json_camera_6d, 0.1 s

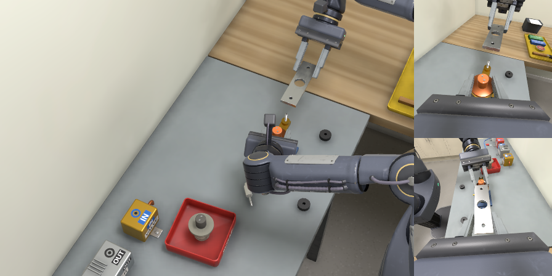R 244 -167 1507, -34 93 13, -88 -37 29, 40. L 166 -12 1463, 25 -37 90, 96 20 -18, 40. Camera 1291, -3 -58 -81
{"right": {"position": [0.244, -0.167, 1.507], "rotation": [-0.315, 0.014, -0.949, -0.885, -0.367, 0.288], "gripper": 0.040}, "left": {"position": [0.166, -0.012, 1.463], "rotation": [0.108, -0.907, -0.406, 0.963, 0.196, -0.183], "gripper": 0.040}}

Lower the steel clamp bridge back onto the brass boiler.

{"right": {"position": [0.244, -0.167, 1.507], "rotation": [-0.314, 0.010, -0.949, -0.885, -0.367, 0.288], "gripper": 0.000}, "left": {"position": [0.165, -0.011, 1.457], "rotation": [0.107, -0.908, -0.406, 0.963, 0.196, -0.183], "gripper": 0.040}}
